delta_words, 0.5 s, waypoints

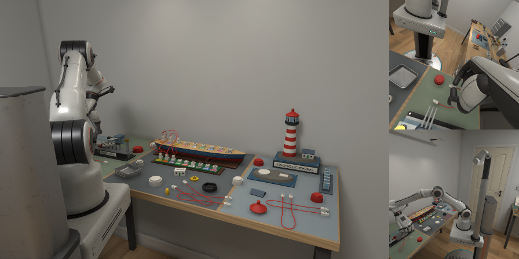R -488 405 1207, 19 98 -2, -52 8 -85, 0, tips 24 52 154, 26 81 156, 9 63 95, -14 59 84, -31 58 76. Base. Camera 534, -1 29 96, 100 2 0

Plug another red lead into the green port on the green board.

R right 2 up 143 near 12 tipaway 17 ccw 26 tipleft 3t501506498i501495498m500501495r499501496l500501497 B500500500
